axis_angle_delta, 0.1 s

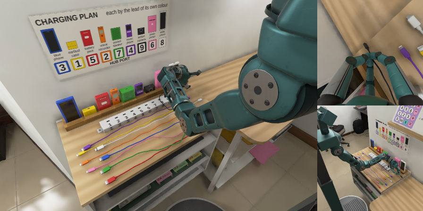R 580 -285 42, 17 -54 -82, -24 79 -57, 0, tips 0 -5 154, 7 4 154, -7 4 154. Base. Camera 10 283 592, 61 -42 -67, -55 -83 1

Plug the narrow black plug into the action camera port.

position: -0.7 1.1 -0.5; rotation: 0.21 0.11 -0.97 4.6; thumb: 0.0 1.2 -0.7; index: -1.4 -0.9 -0.9; middle: 1.5 -0.8 -0.9
base: 0.0 0.0 0.0
